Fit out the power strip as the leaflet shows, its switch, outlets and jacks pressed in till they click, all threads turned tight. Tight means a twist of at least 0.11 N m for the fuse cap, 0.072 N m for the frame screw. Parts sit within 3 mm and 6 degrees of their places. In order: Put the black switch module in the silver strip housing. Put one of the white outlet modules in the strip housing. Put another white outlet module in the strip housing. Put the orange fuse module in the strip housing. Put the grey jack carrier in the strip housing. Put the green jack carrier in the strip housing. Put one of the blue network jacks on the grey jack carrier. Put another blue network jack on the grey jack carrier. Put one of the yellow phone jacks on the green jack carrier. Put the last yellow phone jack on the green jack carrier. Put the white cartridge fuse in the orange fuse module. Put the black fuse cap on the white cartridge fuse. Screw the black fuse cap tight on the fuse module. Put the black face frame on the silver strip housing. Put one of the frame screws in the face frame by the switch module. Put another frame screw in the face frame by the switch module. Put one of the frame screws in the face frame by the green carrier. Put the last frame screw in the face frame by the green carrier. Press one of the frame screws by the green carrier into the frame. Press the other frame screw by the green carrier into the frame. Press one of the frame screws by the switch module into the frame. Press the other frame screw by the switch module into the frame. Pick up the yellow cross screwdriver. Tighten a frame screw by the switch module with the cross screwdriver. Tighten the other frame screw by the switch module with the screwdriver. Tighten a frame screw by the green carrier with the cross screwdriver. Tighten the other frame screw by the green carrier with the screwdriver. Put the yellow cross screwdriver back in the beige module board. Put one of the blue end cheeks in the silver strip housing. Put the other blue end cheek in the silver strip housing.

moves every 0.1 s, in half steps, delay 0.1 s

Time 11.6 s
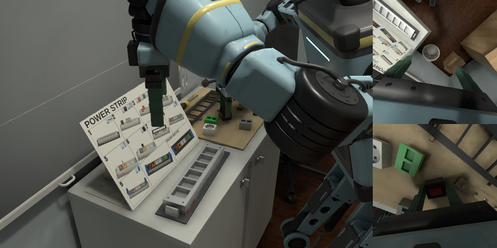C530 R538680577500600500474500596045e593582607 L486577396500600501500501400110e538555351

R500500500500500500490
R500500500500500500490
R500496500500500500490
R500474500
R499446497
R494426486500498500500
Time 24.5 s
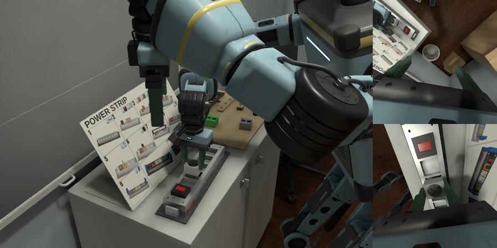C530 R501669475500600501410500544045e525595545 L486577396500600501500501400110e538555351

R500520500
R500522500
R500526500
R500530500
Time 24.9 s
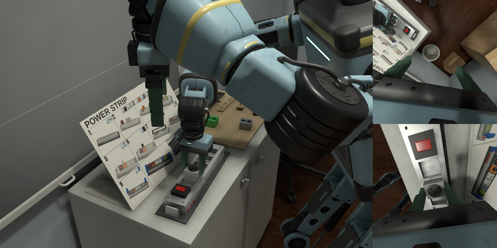C530 R501673475500600500410500544045e526598544 L486577396500600501500501400110e538555351

R500530500
R500528500
hold
hold
R502508501
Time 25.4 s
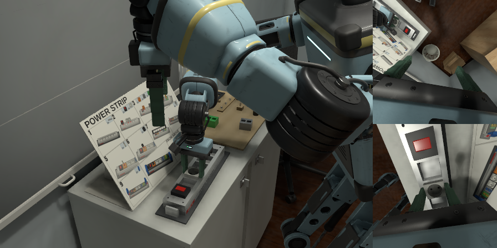C530 R501676475500600500410500544045e526600543 L486577396500600501500501400110e538555351

R502498501
R500496500
hold
R500496500
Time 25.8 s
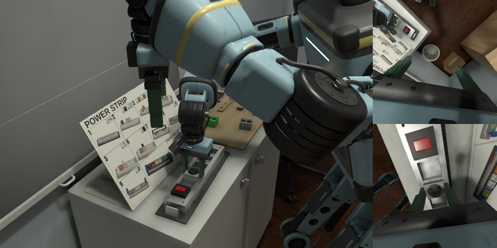C530 R501676475500600500410500544045e526600544 L485577396500600501500501400110e538555350

hold
R500496500500500500510
R500496500500500500509
hold
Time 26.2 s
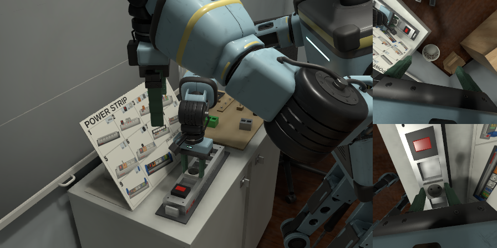C530 R501676475500600500410500544049e526600544 L485577396500600501500501400110e538555351

hold
R501498503
R504478506
R506458516500498500500
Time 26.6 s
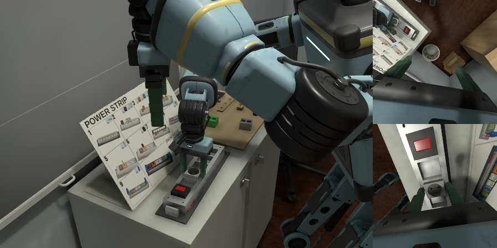C530 R501675475500600500410500544054e526599544 L486577396500600501500501400110e538555351

R519462547500488500500
R535480579500478500500
R540492595500474500500
R542498601500474500503
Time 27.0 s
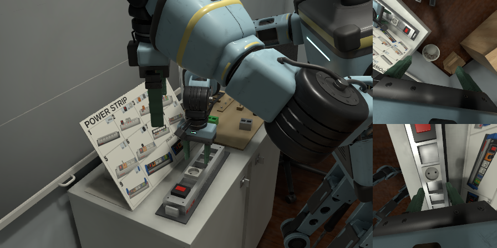C530 R506668485500600500407500536054e528595555 L486577396500600501500501400110e538555350

R541500598501474498500e548480588
R542500596501474498500e553478583
R541500598501474498500e562480583
R540502600500474500500e571482579
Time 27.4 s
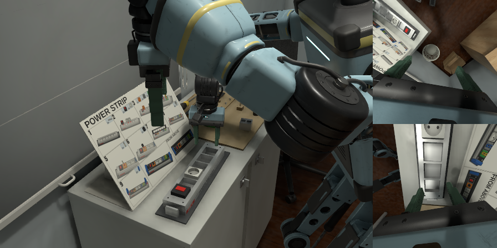C530 R515667506500600500401500517057e539591575 L486577396500600501500501400110e538555351

R540500600500476500500e579480576
R543500599503476499500e582480569
R543500599503474499500e589480563
R540500597500474500500e592480554
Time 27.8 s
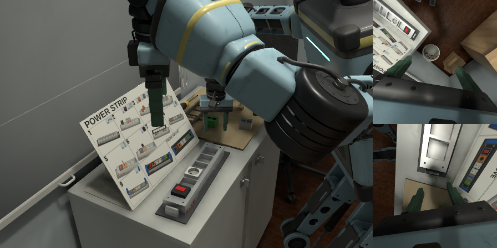C530 R524667528500600500400500497057e556586593 L486577396500600501500501400110e538555351

R541502598501474498500
R543500599501474498503
R540500600500476500500
R543502599501476498500
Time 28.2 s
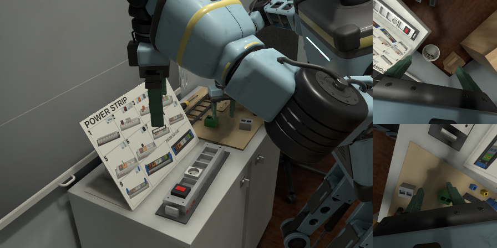C530 R533667550500600500403500477058e578582604 L485577396500600501500501400110e538555351

R545500600503474499500
R541498598502472501500
R541500598500474500500
R542500601501474498500
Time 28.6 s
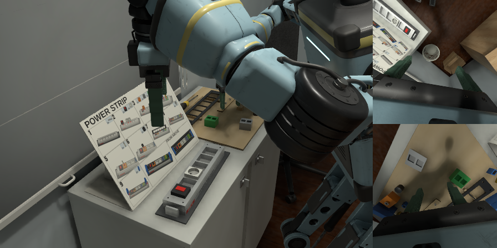C530 R543667571500600500409500459060e601578608 L486577396500600501500501400110e538555351

R542500601501474498500e576488495
R541500598501474498500e566490492
R541500598500474500500e556494490
R541500598500474500503
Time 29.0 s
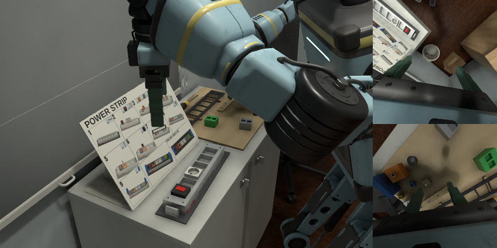C530 R552667593500600500418500442060e617575607 L486577396500600501500501400110e538555351

R540500595501474498500
R538500587503476499500
R528506565502482501500
R518512540500490500500e503504499
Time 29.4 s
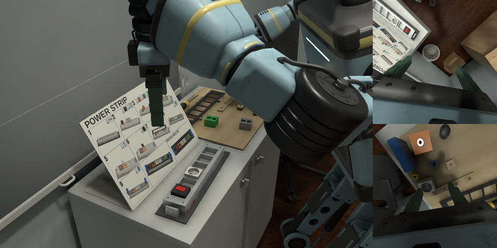C530 R561667614500600500431500428063e625573605 L486577396500600501500501400110e538555351

R508514520e497508501
R501512507500498500500
R499508502
R500506500
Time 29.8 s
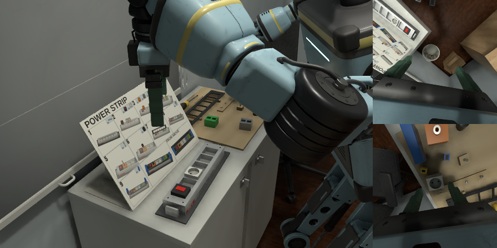C530 R563670620500600499435499424063e626574605 L486577396500600501500501400110e538555351

hold
hold
hold
R499520497503500499500
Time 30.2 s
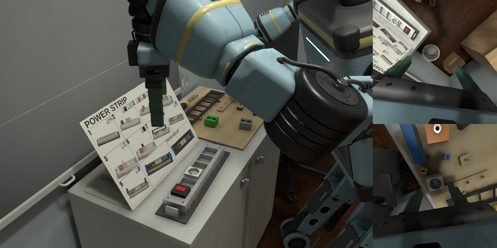C530 R563671620500600499435499424063e625574605 L486577396500600501500501400110e538555351

R499540497
R498544499
R500536500
R500520500
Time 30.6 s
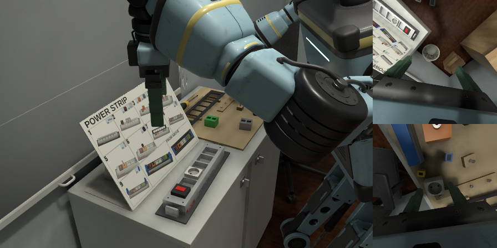C530 R563678619501600501435501424063e621574607 L485577396500600501500501400110e538555351

R500506500
hold
R500500500500500500460
R500500500500500500460
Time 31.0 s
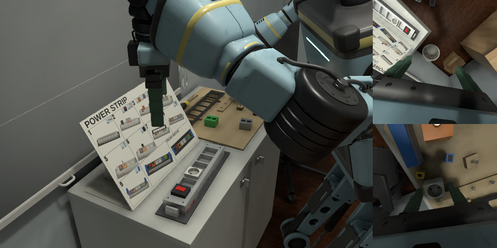C530 R563680619500600501434501424060e619575607 L486577396500600501500501400110e538555351

R500500500500500500460
R500500500500500500490
R500496500500500500490
R500474500500502500490
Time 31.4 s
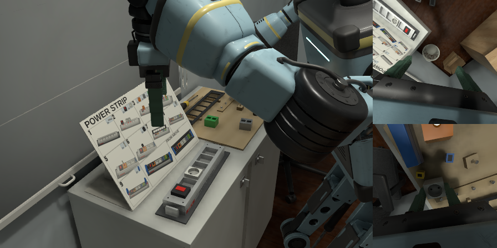C530 R563680619500600501434501424045e619575607 L486577396500600501500501400110e538555351

R499448497e537494492
R494426486500504500500e543494490
R484422468500508500500
R472448438500518500500
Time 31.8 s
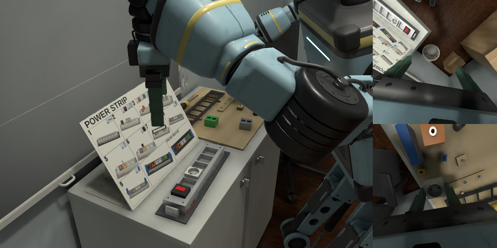C530 R562667617500600501432500426045e625574605 L486577396500600501500501400110e538555351

R463484411500526500500
R456500399500528500500
R454502398499528502500e455514511
R457500397499528502500e448520510
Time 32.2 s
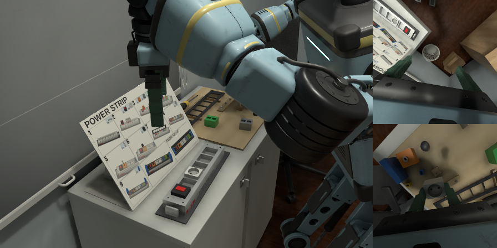C530 R554663598500600501420501440045e622573606 L485577396500600501500501400110e538555351

R459500398497528501500
R457500397497530501500
R458502399500528500500
R458500399500528500500
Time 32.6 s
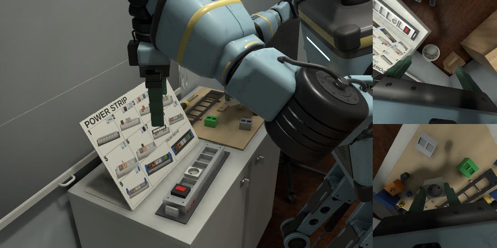C530 R544663575500600501409500459045e608577608 L486577396500600501500501400110e538555351

R458500399499530502500
R457500397499530502500
R458500399498528499500
R458500399497528501500e390514465
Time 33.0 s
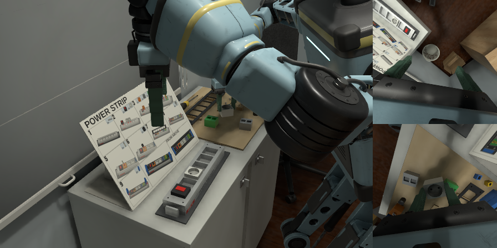C530 R535663553500600501402500479045e586580606 L486577396500600500500500400110e538555351

R458502399499528502500
R458500399500528500500
R459500398500528500500
R459500398499530502500
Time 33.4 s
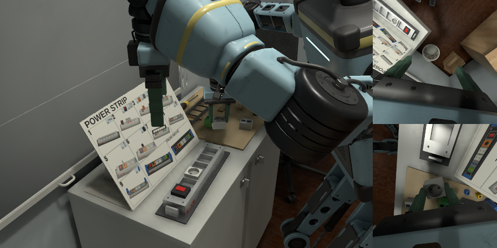C530 R526664531501600501400501501045e562584597 L486577396500600500500500400110e538555351

R460500400497530501500e417514428
R458500399497528501500
R456500399499528502500
R460502400500528500500
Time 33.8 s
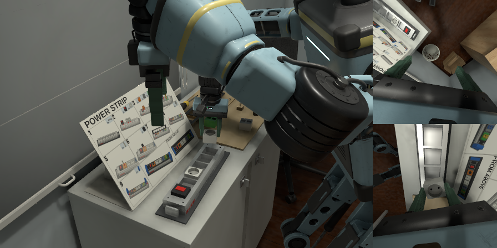C530 R516664509500600500403500523045e543588580 L486577396500600500500500400110e538555351

R460500403500526500500
R467502417499524502500
R473504436499518502500e472506439
R483510461499510502500e482504460
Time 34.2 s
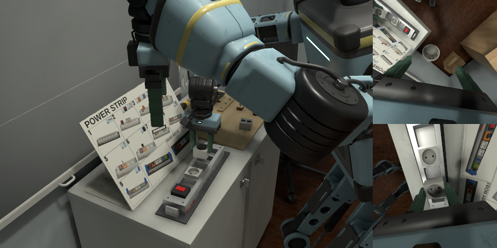C530 R508664489500600501409500541045e531593561 L485577396500600501500501400110e538555351

R491514482500504500500
R498516495500502500500
R498508499
R500506500
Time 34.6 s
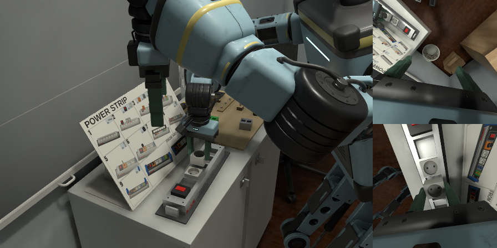C530 R507667485500600501410500544045e528594555 L485577396500600501500501400110e538555351

R500504500
hold
hold
hold
R502510501498500499500
